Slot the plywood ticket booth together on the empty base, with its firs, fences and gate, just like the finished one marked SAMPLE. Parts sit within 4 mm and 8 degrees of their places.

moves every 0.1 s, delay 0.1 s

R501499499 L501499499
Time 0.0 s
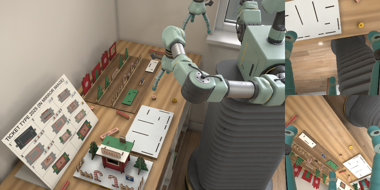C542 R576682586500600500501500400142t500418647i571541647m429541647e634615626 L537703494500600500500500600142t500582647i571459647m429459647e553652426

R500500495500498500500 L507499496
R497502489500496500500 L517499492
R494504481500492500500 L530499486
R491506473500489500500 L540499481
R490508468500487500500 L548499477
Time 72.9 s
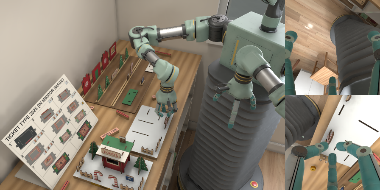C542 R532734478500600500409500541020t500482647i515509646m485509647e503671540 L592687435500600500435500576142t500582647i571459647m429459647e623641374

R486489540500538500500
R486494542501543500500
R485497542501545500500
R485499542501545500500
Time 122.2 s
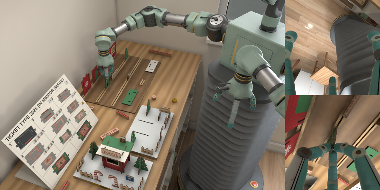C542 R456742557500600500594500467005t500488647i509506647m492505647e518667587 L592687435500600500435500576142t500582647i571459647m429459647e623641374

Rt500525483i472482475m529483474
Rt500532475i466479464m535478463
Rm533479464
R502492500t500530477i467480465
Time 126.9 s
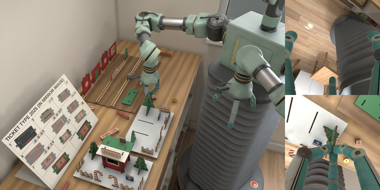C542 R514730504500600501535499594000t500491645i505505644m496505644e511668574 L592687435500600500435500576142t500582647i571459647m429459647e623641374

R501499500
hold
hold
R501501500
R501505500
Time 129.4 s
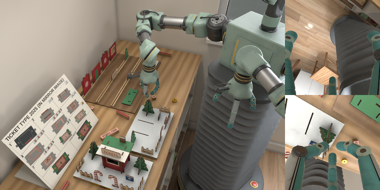C542 R513730509500600501538499593019t500482647i515509646m485508647e513667579 L592687435500600500435500576142t500582647i571459647m429459647e623641374

R480490577500529500500
R479494580500531500500
R479497580500531500500
R479499580500531500500e547479544
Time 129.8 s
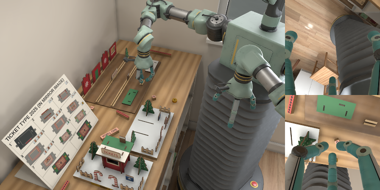C542 R507726533500600501563500578019t500482647i515509646m485508647e527658600 L592687435500600500435500576142t500582647i571459647m429459647e623641374

R479499580500530500500
R479499580500531501500
R479499581500531501500
R479499581501531501500
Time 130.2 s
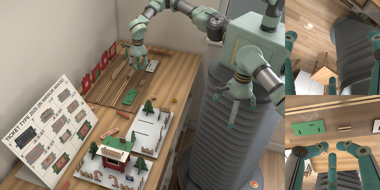C542 R500726559501600500586500551019t500482647i515509646m485508647e543651613 L592687435500600500435500576142t500582647i571459647m429459647e623641374

R479499581501530500500e525494514
R479500580501530500500e517497509
R479500580500531500500e511501506
R479502580500531501500e505503503
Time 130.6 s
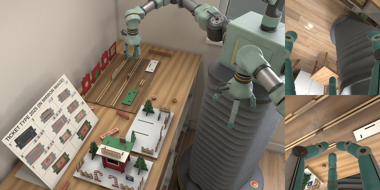C542 R493727586501600500598499519019t500482647i515509646m485508647e552648618 L592687435500600500435500576142t500582647i571459647m429459647e623641374

R479503580500531501500e499506500
R480507577501528501500
R481510571501525501500
R485514557501518501500
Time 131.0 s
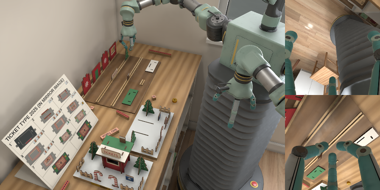C542 R486728612500600499599499484019t500482647i515509646m485508647e553650619 L592687435500600500435500576142t500582647i571459647m429459647e623641374

R490517540501511501500
R495516522
R498514510
R500509503
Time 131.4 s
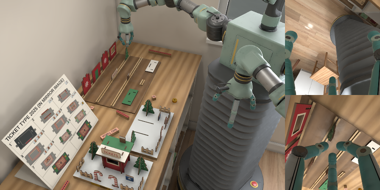C542 R481734628500600499595500468019t500482647i515509646m485508647e547653616 L592687435500600500435500576142t500582647i571459647m429459647e624641374

hold
hold
hold
R502498500
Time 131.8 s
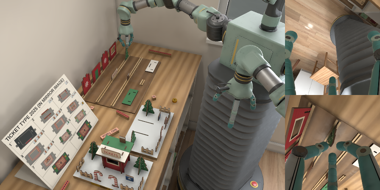C542 R481737629500600500595500468019t500482647i515509646m485508647e546654615 L592687435500600500435500576142t500582647i571459647m429459647e624641374

R502498500
hold
R503501500
R503505499
R503510499
R502512499t500504500i497498500m504498500
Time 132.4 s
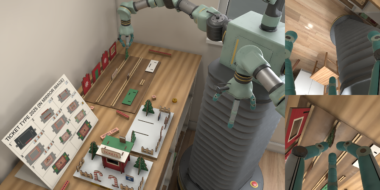C542 R481738629500600500595500468019t500482647i515509646m485508647e546654615 L592687435500600500435500576142t500582647i571459647m429459647e624641374

R502512500t500505500i496498500
R502510500t500505500i496498500m505497500
R501506500t500505500i496498500m505497500
R500502500t500505500i496498500m505497500
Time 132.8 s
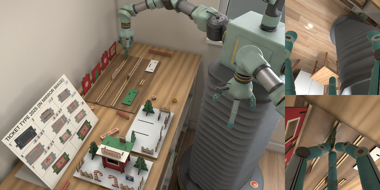C542 R482742629500600500595500468010t500487647i512507647m489506647e545655615 L592687435500600500435500576142t500582647i571459647m429459647e623641374

Rt500501500i496498500m501499500
Rt500507497i493496496m508495495
Rt500520488i478486483m523485482
Rt500531478i468480469m534479467
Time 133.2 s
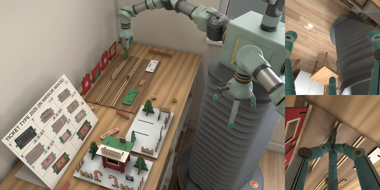C542 R481743629500600500595500468002t500489647i507505646m494505646e545655614 L592687435500600500435500576142t500582647i571459647m429459647e623641374

Rt500533474i466479464m534478463
Rm535478462
R502492500
R502482500t500531476
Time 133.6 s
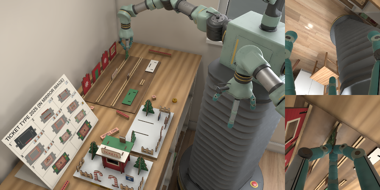C542 R481743629500600500595500468000t500491646i505505644m496505645e545655614 L592687435500600500435500576142t500582647i571459647m429459647e623641374

R502471494e509494505
R503462483e512490507
R505460465500496500500e515489508
R507462446500490500500e511487506
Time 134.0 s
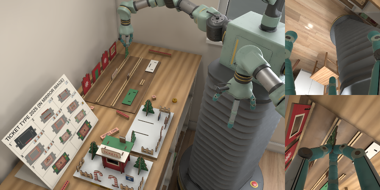C542 R481734626500600500595500468000t500491646i505505644m496505645e547653616 L592687435500600500435500576142t500582647i571459647m429459647e624641374

R508468431500484500500e506491503
R509475423500480500500
R509481420500479499500
R509484419499478499500
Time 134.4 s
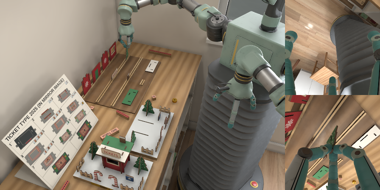C542 R483724605499600501599501485000t500491646i505505644m496505645e551649618 L592687435500600500435500576142t500582647i571459647m429459647e624641374

R509486419499478499500
R509487419499478500500
R509488419500478500500
R509488419500478500500
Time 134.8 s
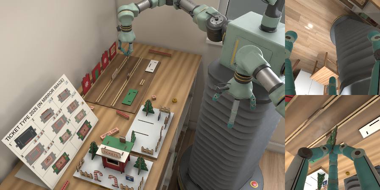C542 R485720578500600500600500509000t500491646i505505644m496505645e546649615 L592687435500600500435500576142t500582647i571459647m429459647e623641374

R509488418500478500500
R509488418499478500500
R509488418499478500500
R509488419499478500500e454521454
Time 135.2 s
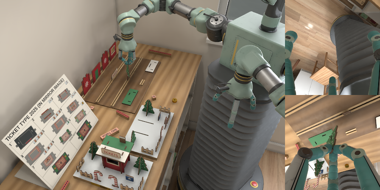C542 R487717551500600500594500534000t500491646i505505644m496505645e534654607 L592687435500600500435500576142t500582647i571459647m429459647e623641374

R510488419500478500500e455518448
R509488419500478500500e456514441
R509488418500478500500
R509488418500478500500
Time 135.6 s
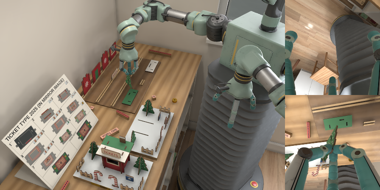C542 R490713525500600500583500556000t500491646i505505644m496505645e520660591 L592687435500600500435500576142t500582647i571459647m429459647e623641374

R510488418499478500500
R510488419499478500500
R510488419499478500500
R509489419500478500500
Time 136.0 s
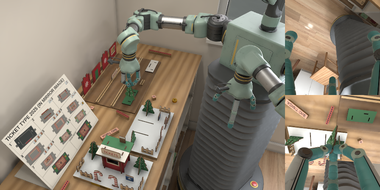C542 R492710498500600500566500575000t500491646i505505644m496505645e508662569 L592687435500600500435500576142t500582647i571459647m429459647e623641374

R509490418500478501500
R509493418500477501500
R509497422499480501500
R509504430499484500500
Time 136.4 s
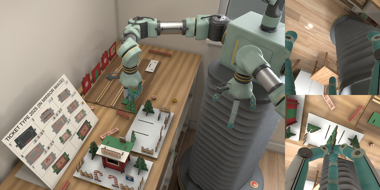C542 R494708471500600500545500589000t500491646i505505644m496505645e502660543 L592687435500600500435500576142t500582647i571459647m429459647e623641374

R507510446499490500500
R505517466
R503518484
R502516495
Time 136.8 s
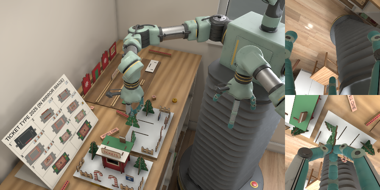C542 R495711453500600500534500594000t500491646i505505644m496505645e503660524 L592687435500600500435500576142t500582647i571459647m429459647e623641374

R501510500
R501505501
hold
hold
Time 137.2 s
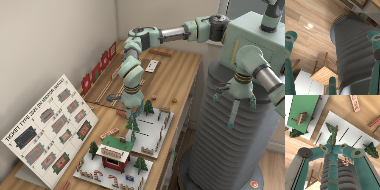C542 R495715453500600500534500594000t500491646i505505644m496505645e503663523 L592687435500600500435500576142t500582647i571459647m429459647e623641374

hold
hold
hold
R501499501
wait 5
R502502501501500500500
R502506500
R502511500
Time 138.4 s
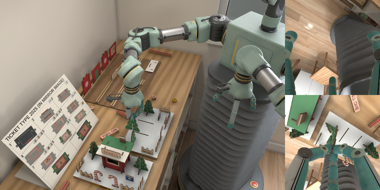C542 R495715453500600500534500594000t500491646i505505644m496505645e503663523 L592687435500600500435500576142t500582647i571459647m429459647e623641374

R501515500
R501521501
R501525501
R501524501500501500500
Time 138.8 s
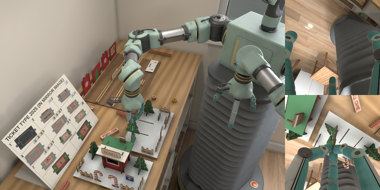C542 R495720453500600501534499594000t500491646i505505644m496505645e504666522 L592687435500600500435500576142t500582647i571459647m429459647e623641374

R502520500
R501514500
R502511500
R501506501
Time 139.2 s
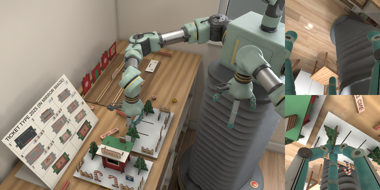C542 R496728453501600501535499594000t500491646i505505644m496505645e504670522 L592687435500600500435500576142t500582647i571459647m429459647e623641374

hold
hold
hold
R501502500
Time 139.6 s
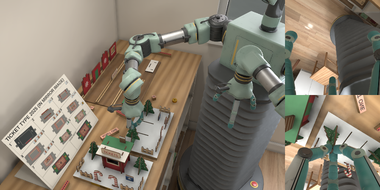C542 R495730453500600501535499594000t500491646i505505644m496505645e505672522 L592687435500600500435500576142t500582647i571459647m429459647e623641374

R501506500
R501510501
R501512501
R501512501
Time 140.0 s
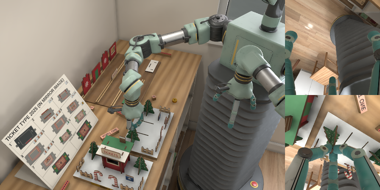C542 R495732453501600501535499594000t500491646i505505644m496505645e505673522 L592687435500600500435500576142t500582647i571459647m429459647e623641374

R501511500t500525483i473483475m528482473
R501508500t500509495i490493493m511493493
R501505501t500499500i501500500m499500500
Rt500498500i501501500m498501500
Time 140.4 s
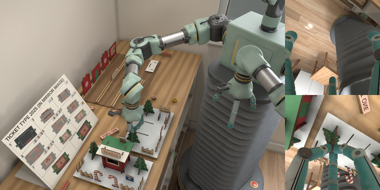C542 R495736453501600501535499594001t500490646i506505645m495505645e505675522 L592687435500600500435500576142t500582647i571459647m429459647e623641374

R501500501t500498500i502501500m498501500
Rt500497499i503502499m497502499
Rt500494499i505502500m493503500
Rt500493500i506502501m493502501
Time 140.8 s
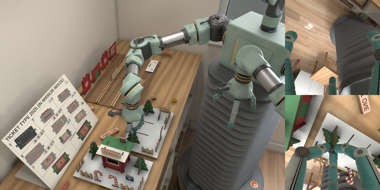C542 R495737453500600501535499594008t500486646i509507644m492507645e505676522 L592687435500600500435500576142t500582647i571459647m429459647e623641374

Rt500496501
R501495500t500499501i503501502m497501501
R501490501i502501501
R500487500t500501500
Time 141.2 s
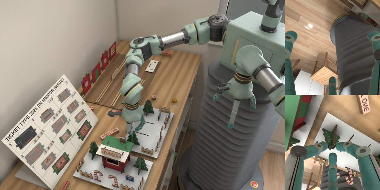C542 R495736453501600501535499594019t500481646i514509646m486509646e505676522 L592687435500600500435500576142t500582647i571459647m429459647e623641374

R498488498i501500500m499500500e500496494
R497492497e501500492
R498495497
hold
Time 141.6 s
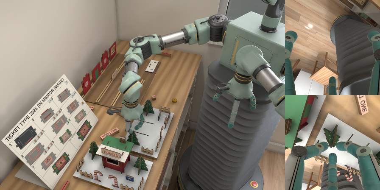C542 R494733452500600501535499594020t500482646i515509646m485509646e505674522 L592687435500600500435500576142t500582647i571459647m429459647e623641374

hold
Rt500505500i496498500m504498500
hold
Rt500505500i496497500m504498500
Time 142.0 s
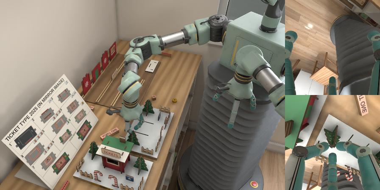C542 R494733452500600501535499594016t500485647i514508647m486508646e505674521 L592687435500600500435500576142t500582647i571459647m429459647e623641374

Rt500505500i496497500m504497500
Rt500505500i496497500m504497500
Rt500505500i495498500m504497500
Rt500505500i495498500m504498500
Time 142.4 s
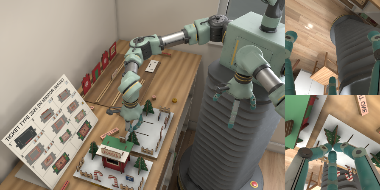C542 R494733452500600501535499594004t500491647i509505647m491505647e505674521 L592687435500600500435500576142t500582647i571459647m429459647e623641374

Rt500504500i495497500m504498500
R502501500t500504498i495497497m505497497
R502504500t500505497i494496496m506496496
R503506500m506496497
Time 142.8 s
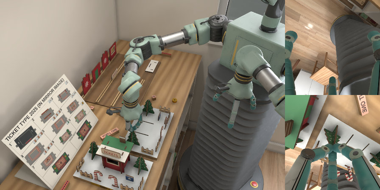C542 R494733452500600501535499594000t500493647i507504647m493504647e505674521 L592687435500600500435500576142t500582647i571459647m429459647e623641374

R502507500t500505498i494496497
R502506500
hold
hold
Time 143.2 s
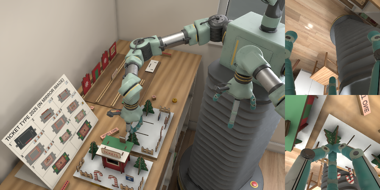C542 R494736452501600500535499594000t500493647i507504647m494504647e506676521 L592687435500600500435500576142t500582647i571459647m429459647e623641374

hold
R501499501
R501496501m505497497
R501492501t500503498i495497497m504498497
R501489500t500497499i501501499m498501499
R502489500t500490499i507504499m493505499
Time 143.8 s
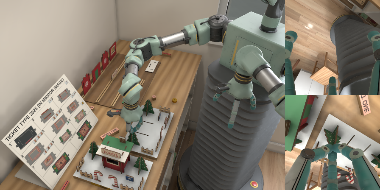C542 R494735452501600501535499594000t500493647i507504647m493504647e505675521 L592687435500600500435500576142t500582647i571459647m429459647e623641374

Rt500489500i509505500m491505500
hold
Rt500497500
Rm499501500
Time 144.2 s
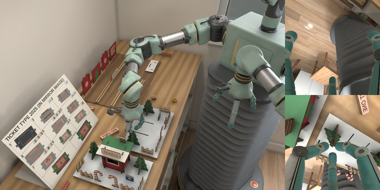C542 R495733452500600501535499594018t500482647i514508647m486508646e505674521 L592687435500600500435500576142t500582647i571459647m429459647e623641374

hold
R501498501
R501493502
R501487505
R498479515500501500500
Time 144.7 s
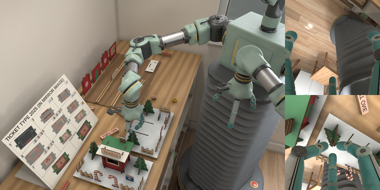C542 R495732452500600501535499594020t500482646i516509647m485509646e505674521 L592687435500600500435500576142t500582647i571459647m429459647e623641374

R493475529500503500500
R486476549499510500500
R481480565498517501500
R478486576498523501500
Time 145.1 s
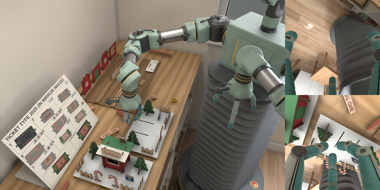C542 R492725462500600500540500592020t500482646i516509647m485509646e503670529 L592687435500600500435500576142t500582647i571459647m429459647e623641374

R477490581498525501500
R476493581498525501500
R476495581499525501500
R477496581499525502500
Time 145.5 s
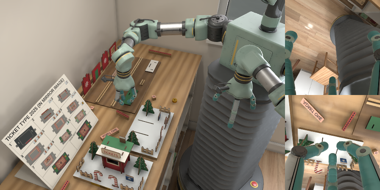C542 R484722488498600497564503577020t500482646i516509647m485509646e504668554 L592687435500600500435500576142t500582647i571459647m429459647e623641374

R477497581499525502500
R477497581499525502500
R477497581499525502500
R477497581499526502500
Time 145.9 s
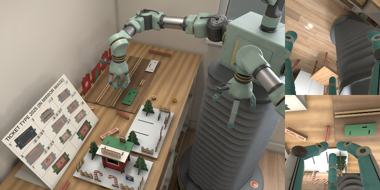C542 R476722514496600496583506556020t500482646i516509647m485509646e511666576 L592687435500600500435500576142t500582647i571459647m429459647e623641374

R476496580499526502500
R477496580500525502500
R477496580500525503500
R477496581500525503500
